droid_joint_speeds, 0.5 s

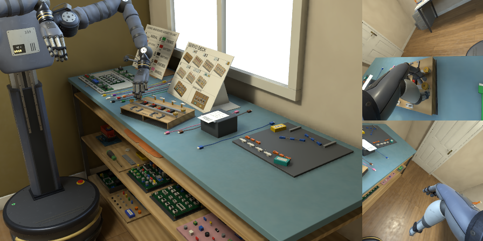R joints 113 8 -86 108 77 -96 99, 435 73 1168, 0 0 -100, 100 0 0, 96, tips 15 -12 123, 21 106 124, 4 106 125, -13 107 122, -28 104 102. L joints 44 107 -90 110 -33 27 88, 296 467 863, 0 0 -100, -70 71 0, 26, tips 15 -26 125, 24 -67 125, 6 -67 125, -10 -40 66, -21 -39 59. Torso joints 728. Base. Camera 2052 -331 1544, -79 47 -40, 52 85 -5

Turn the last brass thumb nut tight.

[0.00, 0.00, 0.00, 0.00, 0.00, 0.00, 0.00, 0.00, 0.000, 0.000, 0.000, 0.000, 0.000, 0.000, 0.000, 0.000, 0.000, 0.000, 0.000, 0.000, 0.000, 0.000, 0.000, 0.01, -0.01, 0.01, -0.03, -0.01, 0.06, -0.04, 0.85, -0.002, -0.001, 0.000, 0.000, 0.013, 0.000, 0.000, 0.011, -0.001, 0.000, 0.000, 0.000, 0.000, 0.000, 0.000, 0.000, 0.000, 0.000, 0.000]
